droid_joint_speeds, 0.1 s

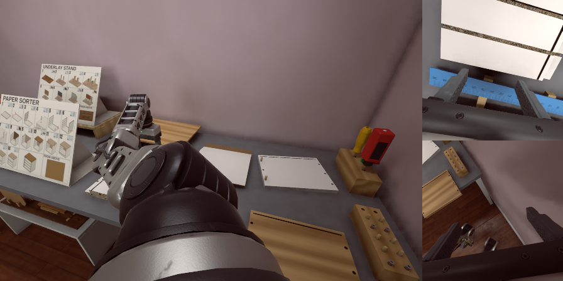R joints 149 62 -108 136 -66 67 35, 327 -134 1095, 43 37 -83, 65 -76 0, 110. L joints -52 49 97 53 48 -101 -21, -82 744 821, 0 0 -100, -89 45 0, 80. Torso joints 343. Base. Head 80 31. Camera 56 89 1240, 16 85 -51, 98 -18 0

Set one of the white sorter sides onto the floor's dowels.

[0.00, 0.00, 0.00, 0.00, 0.00, 0.00, 0.00, 0.00, 0.14, -0.03, -0.16, -0.11, -0.03, 0.21, -0.09, 0.27, 0.000, 0.000, 0.000, 0.00, 0.00, 0.00]
